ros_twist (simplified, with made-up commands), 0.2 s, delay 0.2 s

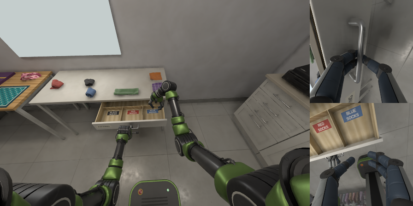R 642 -38 941, 1 5 -100, -20 -98 -5, 30, tips 0 -24 146, 12 23 146, -12 23 147. L 593 194 704, 75 1 -66, -66 0 -75, 0, tips 0 0 143, 12 -3 145, -12 -3 144. Base. Head -3 49. Camera 113 -3 1600, 66 -3 -75, -5 -100 0

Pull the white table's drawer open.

right_twist: {linear: {x: 0.000, y: 0.000, z: 0.000}, angular: {x: 0.00, y: 0.00, z: 0.00}}
right_gripper: {position: 0.030}
right_thumb: {thumb_x: 0.000, thumb_y: 0.000, thumb_z: 0.000}
right_index: {index_x: 0.000, index_y: 0.000, index_z: 0.000}
right_middle: {middle_x: 0.000, middle_y: 0.000, middle_z: 0.000}
left_twist: {linear: {x: -0.077, y: -0.003, z: 0.001}, angular: {x: 0.00, y: 0.00, z: 0.00}}
left_gripper: {position: 0.000}
left_thumb: {thumb_x: 0.000, thumb_y: 0.000, thumb_z: 0.000}
left_index: {index_x: 0.000, index_y: 0.000, index_z: 0.000}
left_middle: {middle_x: 0.000, middle_y: 0.000, middle_z: 0.000}
cmd_vel: {linear: {x: 0.000, y: 0.000}, angular: {z: 0.00}}
head: {pan: 0.00, tilt: 0.00}
